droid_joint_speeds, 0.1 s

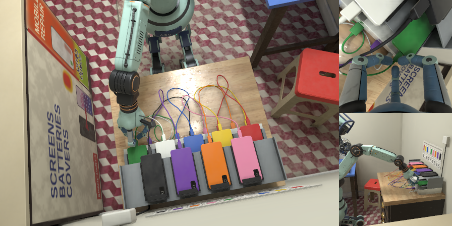R joints 21 18 77 14 39 44, 655 -205 82, 55 -12 -83, 24 -93 29, 16, tips 0 -16 132, 13 7 132, -14 8 132. Torso joints 60. Base. Camera 867 -41 1054, -28 -2 -96, 17 98 -7

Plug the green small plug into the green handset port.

[0.03, -0.11, 0.05, 0.02, 0.06, -0.03, 0.85, 0.000, -0.056, -0.001, 0.055, 0.034, 0.000, -0.048, 0.029, 0.003, 0.000, 0.000, 0.000, 0.00]
